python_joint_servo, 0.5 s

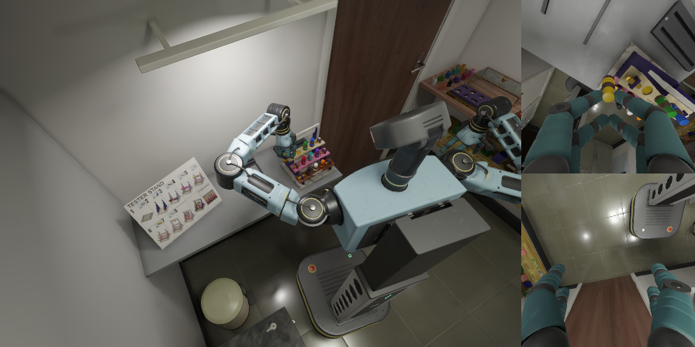R joints 107 133 -83 139 -83 112 97, 193 -452 215, 0 0 -100, 2 100 0, 112, tips 19 -66 131, 19 66 131, -19 66 131, -19 -66 131. L joints 103 48 -99 104 -70 87 12, 436 159 190, -15 -14 -98, 74 -68 -1, 12, tips 19 14 131, 19 -14 131, -19 -6 129, -19 7 129. Torso joints 662. Base. Camera -241 421 1061, 58 -11 -81, -29 -95 -8
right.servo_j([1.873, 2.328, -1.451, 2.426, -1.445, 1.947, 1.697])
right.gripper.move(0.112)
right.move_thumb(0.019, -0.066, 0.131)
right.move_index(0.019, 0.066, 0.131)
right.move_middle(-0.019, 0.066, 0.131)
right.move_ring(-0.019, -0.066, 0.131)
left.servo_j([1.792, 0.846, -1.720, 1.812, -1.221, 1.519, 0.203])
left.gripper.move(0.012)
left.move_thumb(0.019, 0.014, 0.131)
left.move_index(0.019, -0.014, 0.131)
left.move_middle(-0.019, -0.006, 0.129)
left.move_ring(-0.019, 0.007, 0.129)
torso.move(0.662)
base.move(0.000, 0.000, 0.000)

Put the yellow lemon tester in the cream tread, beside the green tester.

right.servo_j([1.875, 2.332, -1.449, 2.429, -1.443, 1.948, 1.696])
left.servo_j([1.746, 0.504, -1.673, 1.504, -1.206, 1.609, -0.133])
left.gripper.move(0.000)
left.move_thumb(0.019, 0.013, 0.130)
left.move_index(0.019, -0.010, 0.130)
left.move_middle(-0.019, -0.011, 0.130)
left.move_ring(-0.019, 0.012, 0.130)
